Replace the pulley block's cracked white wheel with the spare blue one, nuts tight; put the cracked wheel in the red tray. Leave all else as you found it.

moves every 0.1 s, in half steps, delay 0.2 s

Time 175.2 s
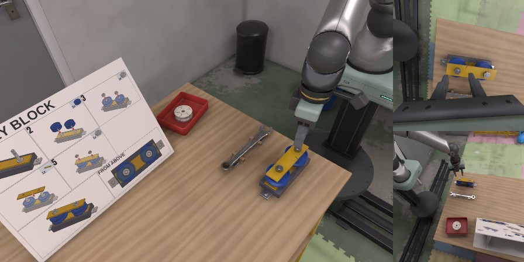C546 R556637372493599492451489414058e601538443

R499434498457500537500
R500444500457500537500
R500456500462500534500
R500472500472500525500
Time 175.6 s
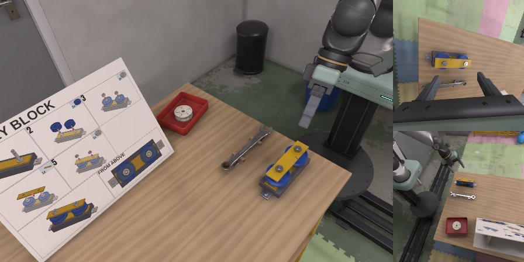C546 R555622372467587463459451423081e619527456

R500484500482498516500
R500492500490500507500
hold
hold
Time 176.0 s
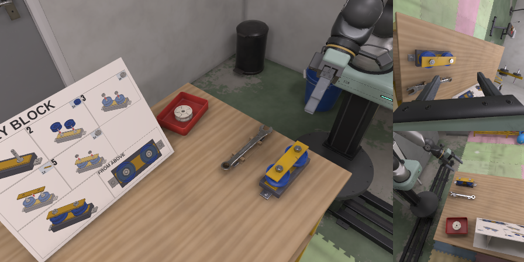C546 R556616372454571447469431434081e629523462

hold
hold
hold
hold
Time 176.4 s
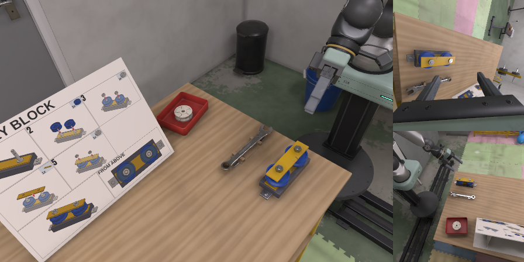C546 R556616372454571447469431435081e630523462

hold
hold
hold
hold
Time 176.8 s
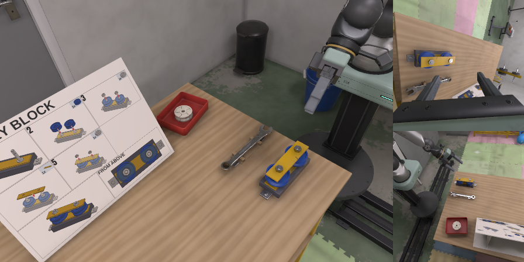C546 R556616372454571447469431435081e630523462

done
